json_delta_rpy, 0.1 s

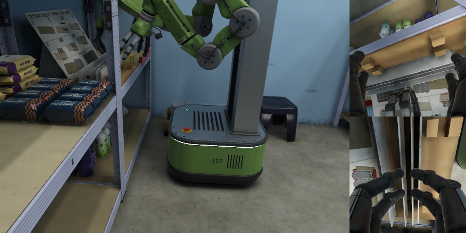R 514 63 588, 11 0 -99, -99 0 -11, 9, tips 18 -12 146, 18 12 146, -18 12 147, -18 -13 147. L 386 123 593, 41 -9 -91, 40 91 9, 126, tips 18 74 147, 18 -74 147, -18 -74 147, -18 74 147. Base. Camera 144 1310 817, 4 -92 -39, -100 -6 3

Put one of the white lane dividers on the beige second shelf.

{"right": {"position": {"x": -0.3, "y": -0.2, "z": 0.3}}, "left": {"position": {"x": -0.3, "y": -0.2, "z": 0.3}}, "base": {"forward": -8.8, "left": -1.9, "turn_left": 0.0}}
